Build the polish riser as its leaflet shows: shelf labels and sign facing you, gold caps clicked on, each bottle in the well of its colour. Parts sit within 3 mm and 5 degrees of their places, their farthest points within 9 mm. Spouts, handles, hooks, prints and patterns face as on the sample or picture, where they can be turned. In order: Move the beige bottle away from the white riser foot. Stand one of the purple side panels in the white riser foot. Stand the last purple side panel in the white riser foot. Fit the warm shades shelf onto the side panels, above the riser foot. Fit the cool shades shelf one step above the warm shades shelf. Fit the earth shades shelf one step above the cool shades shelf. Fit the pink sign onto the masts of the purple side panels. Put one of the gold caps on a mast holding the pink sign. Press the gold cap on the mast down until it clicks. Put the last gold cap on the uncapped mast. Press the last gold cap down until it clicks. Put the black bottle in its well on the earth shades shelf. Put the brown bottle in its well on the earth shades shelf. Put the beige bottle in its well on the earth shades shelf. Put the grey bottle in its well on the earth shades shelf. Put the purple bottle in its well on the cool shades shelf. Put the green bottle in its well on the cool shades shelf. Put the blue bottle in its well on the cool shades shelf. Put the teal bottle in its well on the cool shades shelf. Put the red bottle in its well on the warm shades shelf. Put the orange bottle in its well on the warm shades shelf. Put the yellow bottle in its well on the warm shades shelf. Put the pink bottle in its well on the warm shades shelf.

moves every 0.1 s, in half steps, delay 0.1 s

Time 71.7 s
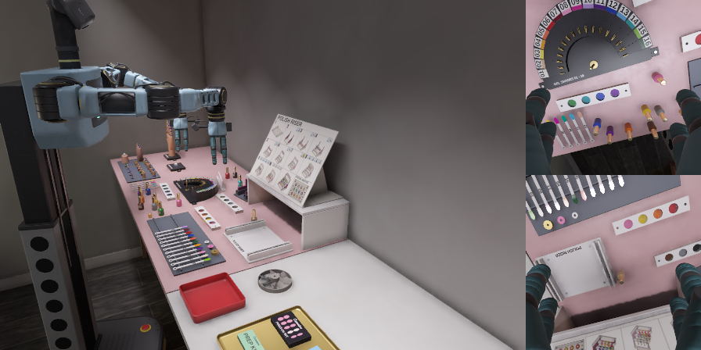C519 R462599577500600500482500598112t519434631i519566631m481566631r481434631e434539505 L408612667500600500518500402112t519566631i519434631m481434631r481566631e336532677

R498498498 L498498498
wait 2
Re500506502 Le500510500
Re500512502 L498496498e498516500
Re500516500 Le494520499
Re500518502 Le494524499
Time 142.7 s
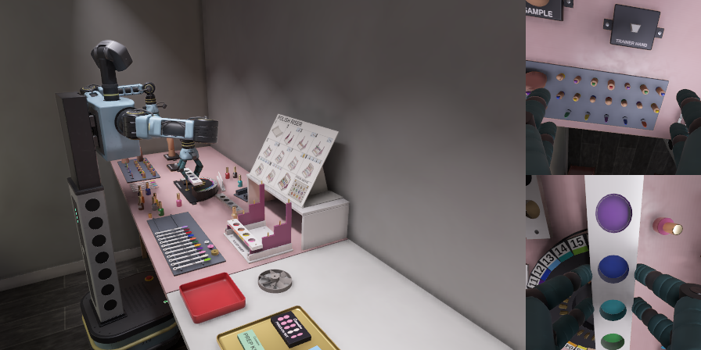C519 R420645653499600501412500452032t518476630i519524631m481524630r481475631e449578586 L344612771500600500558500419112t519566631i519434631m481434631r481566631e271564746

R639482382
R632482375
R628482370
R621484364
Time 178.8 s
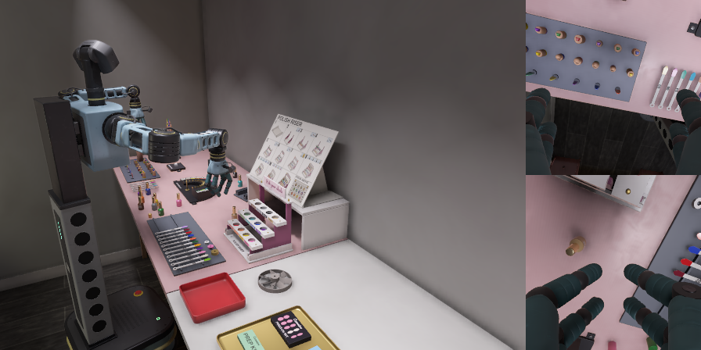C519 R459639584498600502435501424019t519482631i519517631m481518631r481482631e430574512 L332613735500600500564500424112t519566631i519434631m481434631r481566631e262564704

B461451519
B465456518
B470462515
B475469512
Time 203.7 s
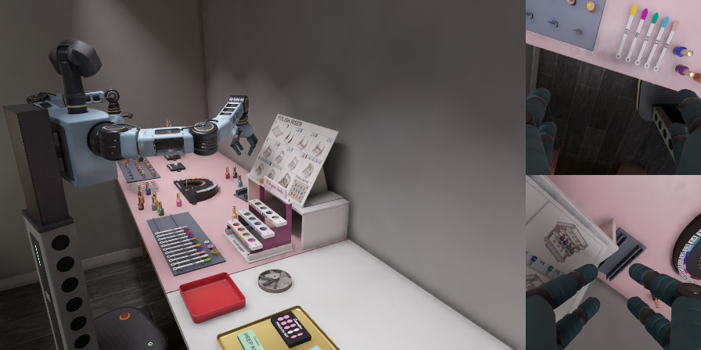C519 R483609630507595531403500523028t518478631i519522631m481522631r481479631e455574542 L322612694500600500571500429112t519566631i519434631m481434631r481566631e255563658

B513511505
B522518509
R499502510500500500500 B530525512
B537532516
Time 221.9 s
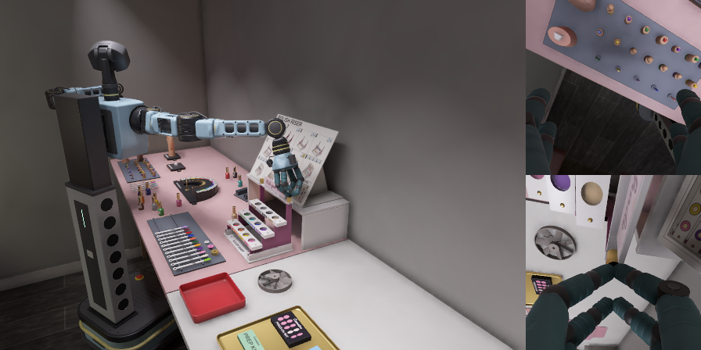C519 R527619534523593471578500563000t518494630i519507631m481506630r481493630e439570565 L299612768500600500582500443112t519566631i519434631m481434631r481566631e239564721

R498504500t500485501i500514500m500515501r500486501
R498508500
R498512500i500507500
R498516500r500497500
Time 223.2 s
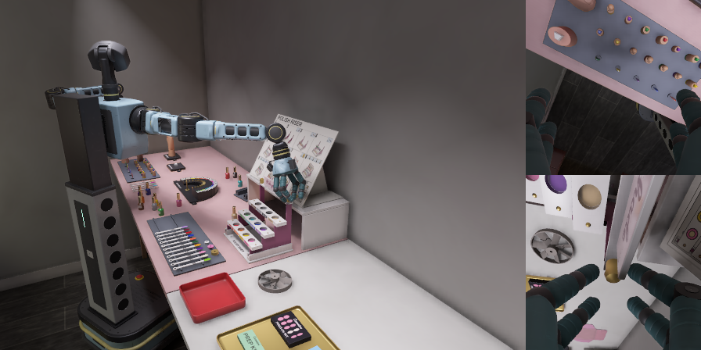C519 R527623534523593471578500563022t518482632i519520632m481522631r481479631e440571565 L299612768500600500582500443112t519566631i519434631m481434631r481566631e239564721

Rt500504500i500495500
Ri500494499
Rt500503499
Rt501504498i500496499
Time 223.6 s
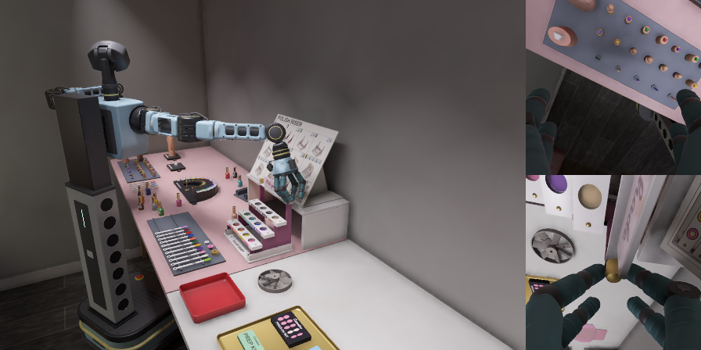C519 R527623534523593471578500563012t519487631i519515632m481522631r481479631e440571565 L299612768500600500582500443112t519566631i519434631m481434631r481566631e239564721

Rt501505498i500494498
Rt501506498i500493498
hold
Rt499506498
hold
Rt498505498
hold
R498496502
hold
R496494503
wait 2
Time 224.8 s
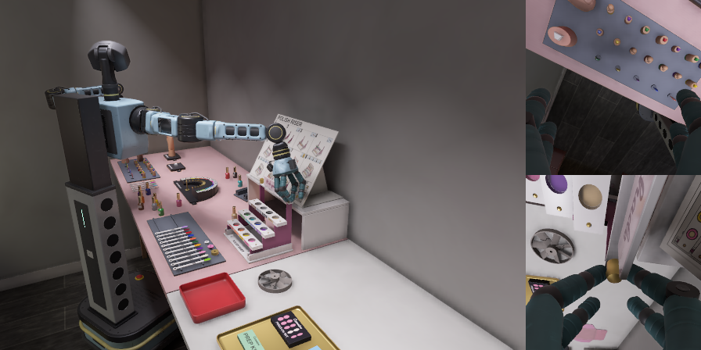C519 R527623534523593471578500563011t517488631i519515632m481522631r481479631e439571565 L299612768500600500582500443112t519566631i519434631m481434631r481566631e239564721

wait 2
Rt501500500i500499499
Rt500499500i500499500
R498496500t500498500i500502500m500502500r500498500
Rt500497500i500504500m500505500r500495500e502508500
Rt500492500i500508499
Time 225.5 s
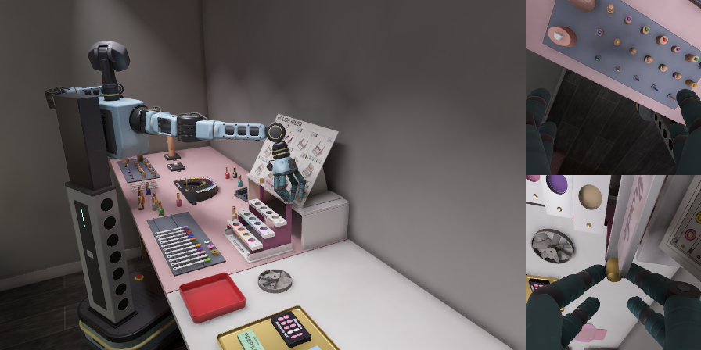C519 R527623534523593471578500563015t518486631i519517632m481522631r481478631e439571565 L299612768500600500582500443112t519566631i519434631m481434631r481566631e239564721

Ri500506499m500500499r500500499
Ri500503499m500497500r500503500
Rt501499500m500496500
Ri500499500
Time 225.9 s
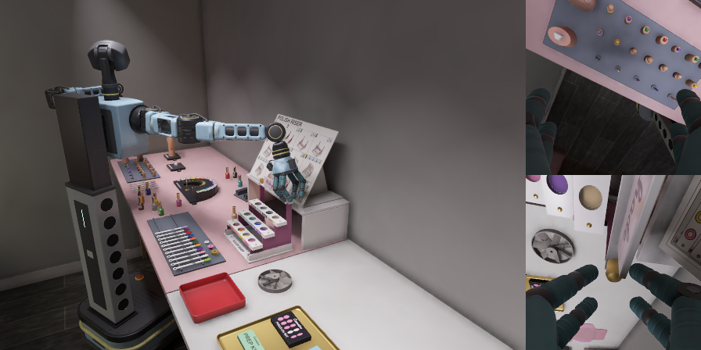C519 R527623534523593471578500563028t518478631i519522631m481524631r481477631e439572565 L299612768500600500582500443112t519566631i519434631m481434631r481566631e239564721

R498488500
R498468500
R493450507502492502500
R485440522505478505500
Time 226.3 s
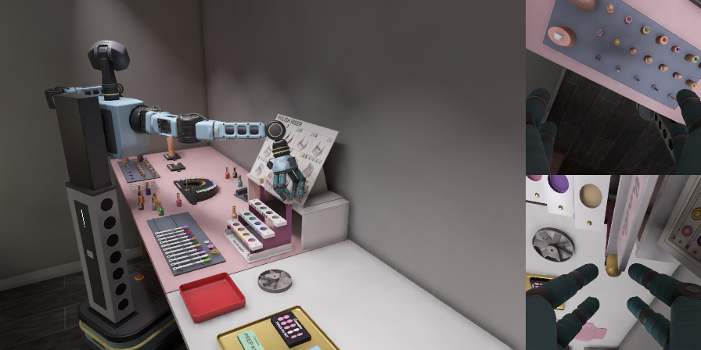C519 R527620534523593471578500563027t519479631i519522631m481521631r481478631e439571565 L299612768500600500582500443112t519566631i519434631m481434631r481566631e239564721

R471440555509464507500
R453448593511454509500
R438460630511450511500e445496457
R427472650510450513500e450500464
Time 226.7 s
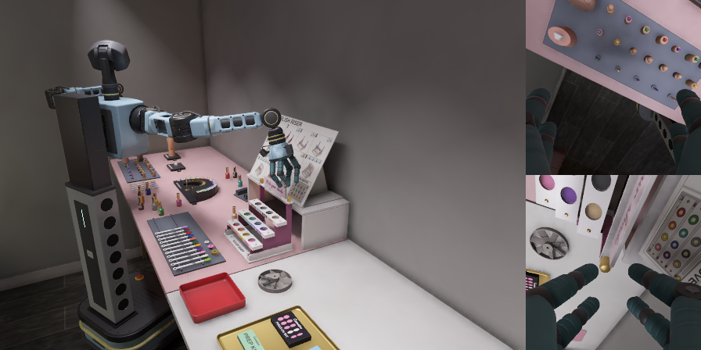C519 R523611544524595480564500576027t519479631i519522631m481521631r481478631e435569562 L299612768500600500582500443112t519566631i519434631m481434631r481566631e239564721

R424482664510452515500e459506473
R423490668508454515500e472506483
R425496670508456515500e489506493
R425500670506460515500
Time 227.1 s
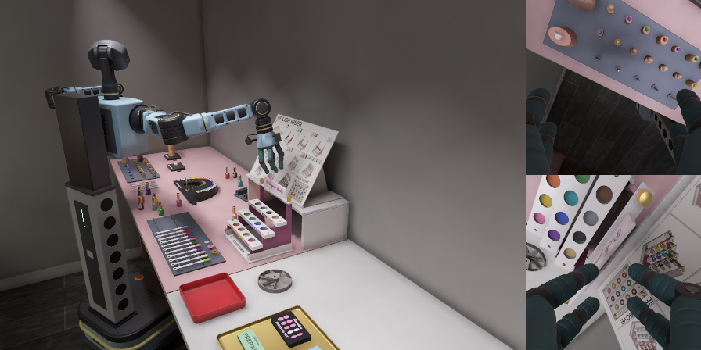C519 R511608570522597489542500591027t519479631i519521631m481521631r481478631e427569556 L299612768500600500582500443112t519566631i519434631m481434631r481566631e239563721

R429498671506462515500
R431498673505464513500
R435498675505466513500
R437496676505468513500e561510544
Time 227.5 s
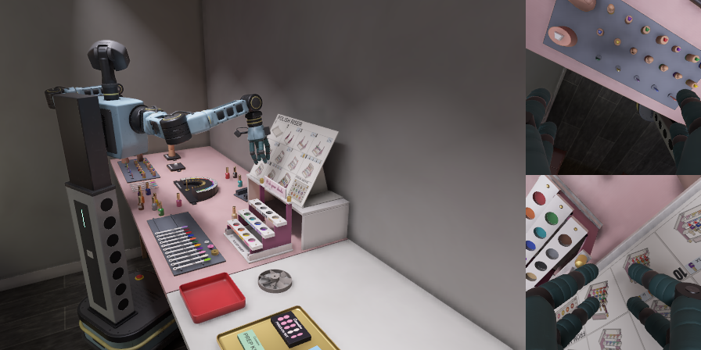C519 R500608598517598495522501598027t519479631i519521631m481521631r481478631e429569557 L299612768500600500582500443112t519566631i519434631m481434631r481566631e239564721

R438494676505470513500
R440494676503472510500
R444492677503474510500
R446492679501476508500
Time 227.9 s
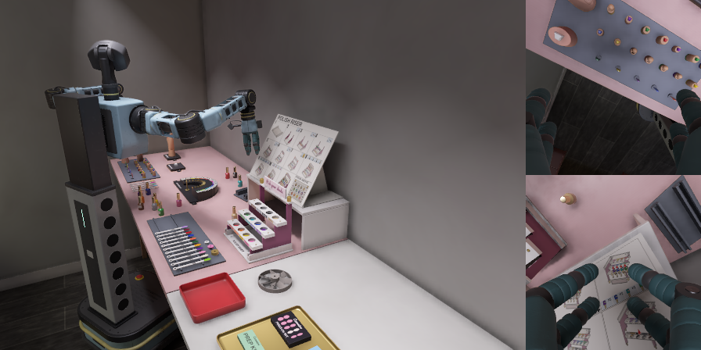C519 R491607626512599499506501600027t519479631i519521631m481521631r481478631e439570565 L299612768500600500582500443112t519566631i519434631m481434631r481566631e239564721

R448492679501478508500
R450490679501480508500
R452490680503482508500
R452492680503482506500
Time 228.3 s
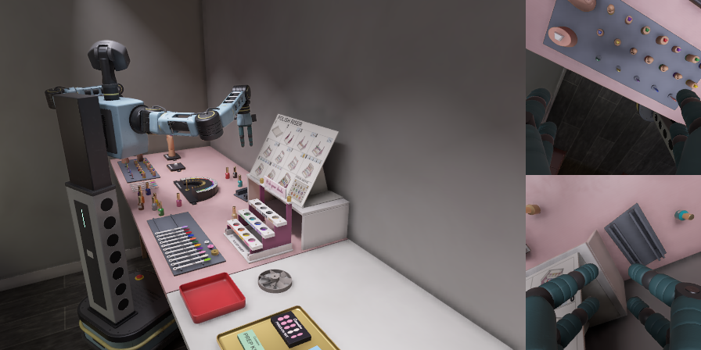C519 R483606655507600499494501600027t519479631i519521631m481521631r481478631e453572583 L299612768500600500582500443112t519566631i519434631m481434631r481566631e239564721

R452498678502484504500e539504658 Le500500500
R453506674502484504500
R453518670502486504500
R452532661502486504500
